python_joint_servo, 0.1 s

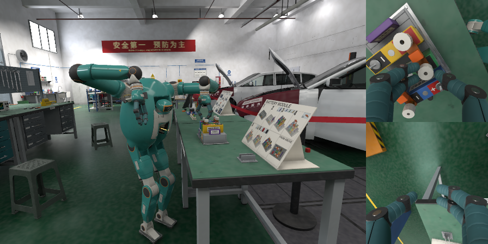R joints 72 113 -53 122 94 -77 -87, 395 -449 205, 28 -16 -95, -46 84 -28, 31, tips 0 -25 146, 12 24 147, -12 24 147. L joints 91 46 -60 105 -88 100 -99, 431 75 148, 0 -1 -100, -100 -6 0, 25, tips 0 21 145, 12 -20 146, -12 -21 147. Torso joints 470. Base. Camera 1101 -1073 378, -58 79 -19, 81 59 -3
right.servo_j([1.251, 1.964, -0.932, 2.127, 1.637, -1.346, -1.512])
right.gripper.move(0.031)
right.move_thumb(0.000, -0.025, 0.146)
right.move_index(0.012, 0.024, 0.147)
right.move_middle(-0.012, 0.024, 0.147)
left.servo_j([1.593, 0.800, -1.052, 1.828, -1.540, 1.737, -1.723])
left.gripper.move(0.025)
left.move_thumb(0.000, 0.021, 0.145)
left.move_index(0.012, -0.020, 0.146)
left.move_middle(-0.012, -0.021, 0.147)
torso.move(0.470)
base.move(0.000, 0.000, 0.000)

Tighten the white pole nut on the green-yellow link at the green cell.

right.servo_j([1.253, 1.968, -0.930, 2.128, 1.640, -1.346, -1.513])
left.servo_j([1.609, 0.803, -1.064, 1.825, -1.529, 1.727, -1.212])
left.gripper.move(0.026)
left.move_index(0.012, -0.021, 0.147)
